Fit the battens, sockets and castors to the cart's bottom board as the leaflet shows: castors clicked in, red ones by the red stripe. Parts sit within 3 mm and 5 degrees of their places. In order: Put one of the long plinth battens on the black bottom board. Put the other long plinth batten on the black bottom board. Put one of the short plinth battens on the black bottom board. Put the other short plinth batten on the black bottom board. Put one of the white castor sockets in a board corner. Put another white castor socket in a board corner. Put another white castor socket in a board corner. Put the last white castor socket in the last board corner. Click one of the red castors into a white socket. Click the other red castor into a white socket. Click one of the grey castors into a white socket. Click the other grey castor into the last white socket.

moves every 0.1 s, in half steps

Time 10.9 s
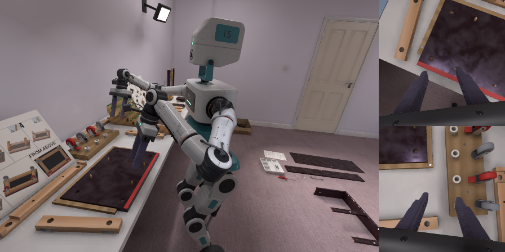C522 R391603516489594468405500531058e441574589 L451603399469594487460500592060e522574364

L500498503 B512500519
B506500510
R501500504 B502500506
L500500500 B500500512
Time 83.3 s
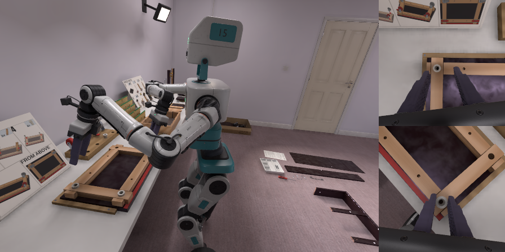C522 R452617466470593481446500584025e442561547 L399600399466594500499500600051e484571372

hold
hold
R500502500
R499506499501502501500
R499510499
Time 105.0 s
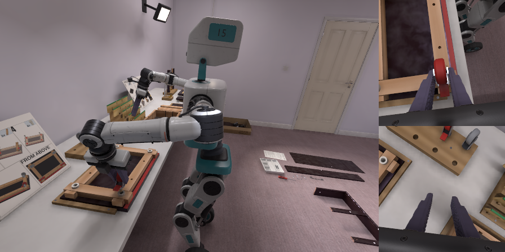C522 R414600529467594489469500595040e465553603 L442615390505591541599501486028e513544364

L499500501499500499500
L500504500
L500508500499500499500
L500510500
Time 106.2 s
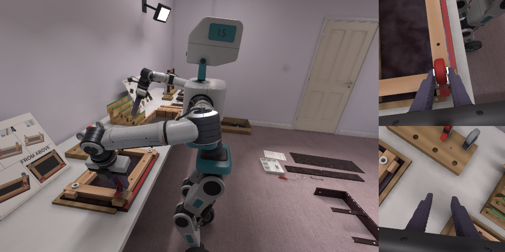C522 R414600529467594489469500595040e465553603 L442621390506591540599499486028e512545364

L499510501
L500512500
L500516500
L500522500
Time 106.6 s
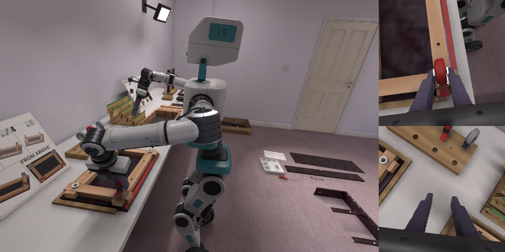C522 R414600529467594489469500595040e465553603 L442622390506591540599500486028e512545364

L500526500
L500532500499500499500
L499534501
L499536501
hold
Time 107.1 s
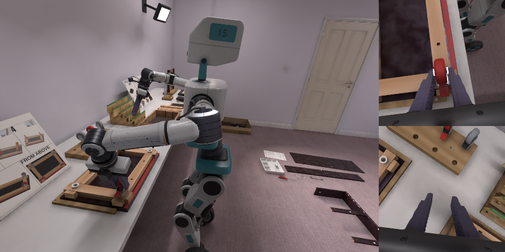C522 R415600529467594489469500595040e465553603 L442622390505591540599500486028e511545364

L497504497500500500500
hold
L497504500
hold
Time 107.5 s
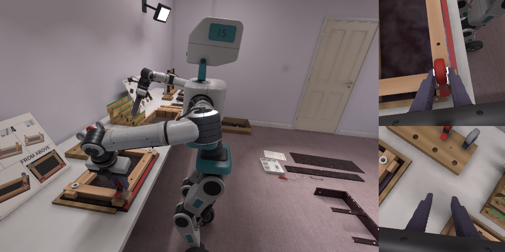C522 R414600529467594489469500595040e465553603 L442622390506591540599500486028e512545364

hold
hold
L499500501499500499500
L499498501
R500502500
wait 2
L500500500500500500500
hold
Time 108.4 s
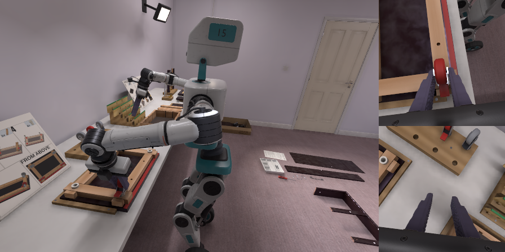C522 R414600529467594489469500595040e465553603 L442622390506591540599500486028e512545364

hold
hold
L500500500500500500518
hold
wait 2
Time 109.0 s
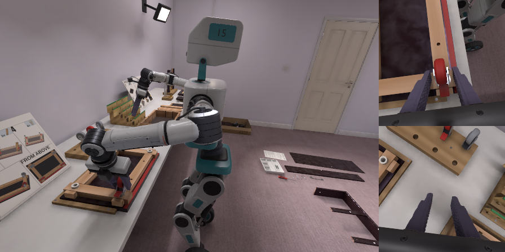C522 R414600529467594489469500595040e465553603 L442622390506591540599500486046e512545364

hold
L500490500
L500478500499500499500
L501462501
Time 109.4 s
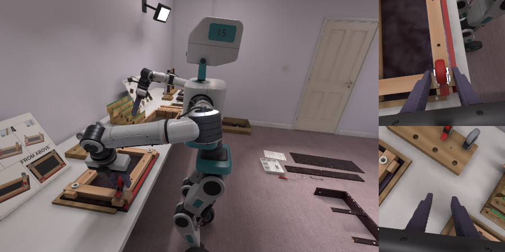C522 R414600529467594489469500595040e465553603 L442620390506591540599500486046e512545364

L500452503
L499448501
L499448501
L480458526500490500500
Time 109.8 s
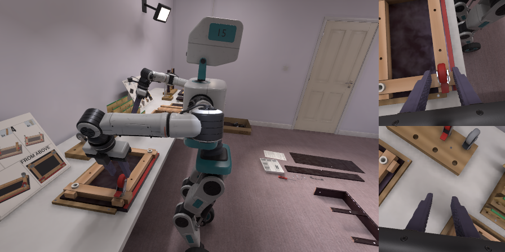C522 R414600529467594489469500595040e465553603 L442608390506592540599499486046e513543364

L456474559500478500500
L442488579500470500500
L436498587501466501500
L434504589501464501500
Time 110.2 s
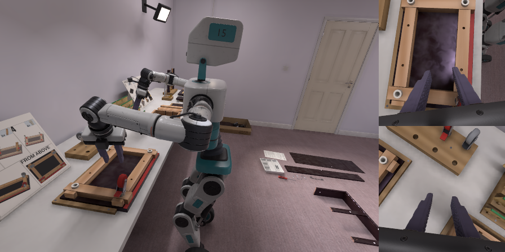C522 R414600529467594489469500595040e465553603 L429605409496592540599500511046e506550364

L434504589503464500500
L434504589503464500500
L433504587501464501500
L435504586501464501500
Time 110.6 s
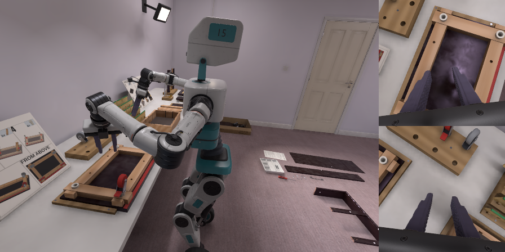C522 R414600529467594489469500595040e465553603 L416606426486591538594500534046e489566367

L435506586501464501503
L435506586501466501500e415538549
L436504587501466501500e418528555
L435504586501464501500e420528564
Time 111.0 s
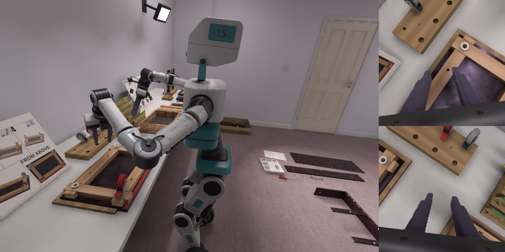C522 R414600529467594489469500595040e465553603 L400607448475591533580500560049e470577378

L436506584501464501500
L436506584501464501500
L436506584501464501500
L436506584501464501500
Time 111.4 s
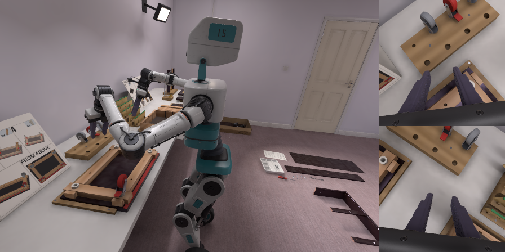C522 R414600529467594489469500595040e465553603 L385608467467591526560499580049e453580396

L436506584501464501500
L437506583501466501500
L436506582501466501500
L436506582501464501500
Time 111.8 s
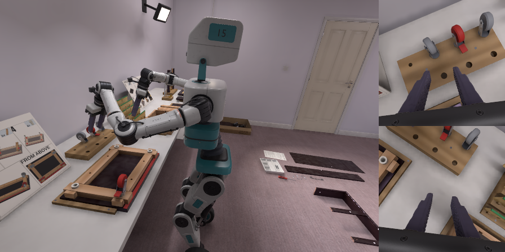C522 R414600529467594489469500595040e465553603 L371609486461591517537499593049e441578418

L437506583500464503500
L438508580500466503500
L439508579501466501500
L451506563501472501500
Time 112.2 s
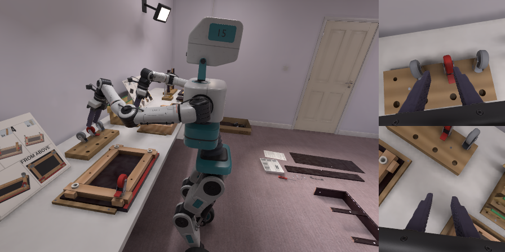C522 R414600529467594489469500595040e465553603 L358610505458591506512499599049e436571445

L467504541501482501500
L481504517501490501500
L493504504
hold
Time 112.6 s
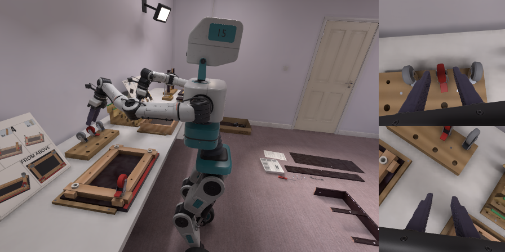C522 R414600529467594489469500595040e465553603 L355610509457590503505499600049e437567456

hold
hold
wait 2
L499502499
hold
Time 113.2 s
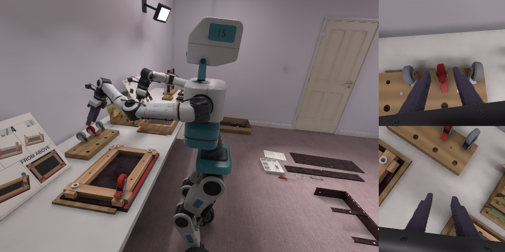C522 R414600529467594489469500595040e465553603 L355611508457590504506499600049e437567456

hold
hold
L501512499
L501526499
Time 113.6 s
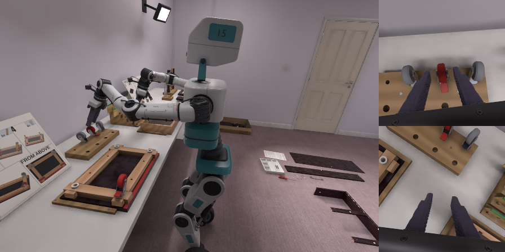C522 R414600529467594489469500595040e465553603 L355612508457590503506499600049e437568455

L499542499499500501500
L500550500
L500550500
L500546500
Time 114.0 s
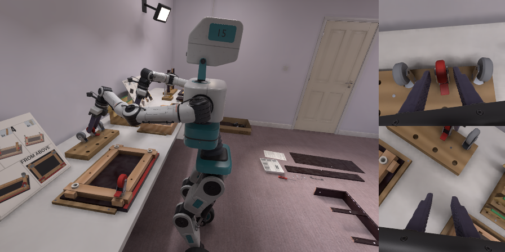C522 R414600529467594489469500595040e465553603 L355623508456590503506500600049e438573454

L500534500
L500520500
L500508500
hold
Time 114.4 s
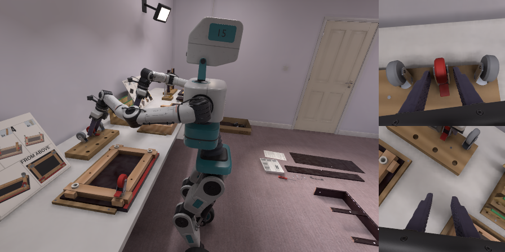C522 R414600529467594489469500595040e465553603 L355627508456590503506500600049e438575454

hold
L500500500500500500460
L500500500500500500460
L500500500500500500460
L500500500500500500460
L500502500500500500472
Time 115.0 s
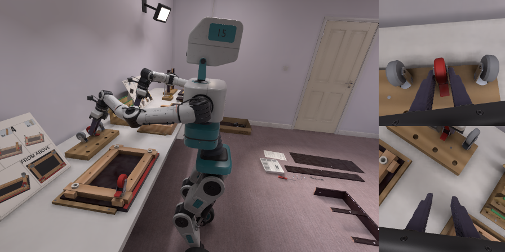C522 R414600529467594489469500595040e465553603 L355627508456590503506500600028e438575454

hold
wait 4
L500492500
L500482500
L500464500
